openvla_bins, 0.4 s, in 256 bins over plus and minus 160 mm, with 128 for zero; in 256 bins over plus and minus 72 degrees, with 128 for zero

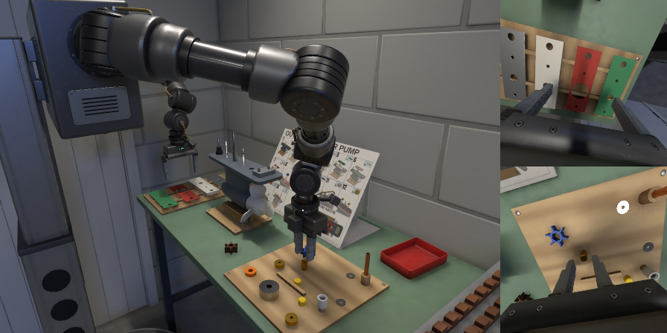R 140 222 876, 4 94 34, 56 26 -78, 31. L -269 26 1333, 3 94 34, -82 22 -52, 110. Base. Camera 560, -3 -94 -34

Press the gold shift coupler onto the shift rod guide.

129 134 131 128 128 128 73 128 128 128 128 128 128 255 128 128 128
